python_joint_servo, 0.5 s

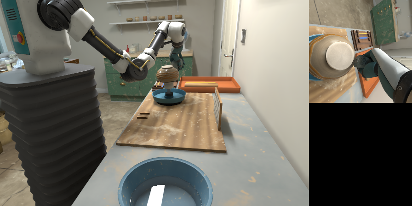R joints 34 20 95 35 -100 -61, 553 -329 189, 20 -33 -92, 48 85 -20, 0, tips 16 47 121, 23 59 125, 4 56 124, -12 52 121, -27 55 109. Torso joints 449. Base. Camera -405 -890 412, 73 58 -36, 60 -80 -5
arm.servo_j([0.593, 0.355, 1.660, 0.614, -1.745, -1.066])
arm.gripper.move(0.000)
arm.move_thumb(0.016, 0.047, 0.121)
arm.move_index(0.023, 0.059, 0.125)
arm.move_middle(0.004, 0.056, 0.124)
arm.move_ring(-0.012, 0.052, 0.121)
arm.move_little(-0.027, 0.055, 0.109)
torso.move(0.449)
base.move(0.000, 0.000, 0.000)

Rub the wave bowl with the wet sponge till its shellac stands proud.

arm.servo_j([0.598, 0.448, 1.509, 0.674, -1.701, -0.914])
arm.move_thumb(0.018, 0.066, 0.111)
arm.move_index(0.020, 0.041, 0.118)
arm.move_middle(0.004, 0.051, 0.121)
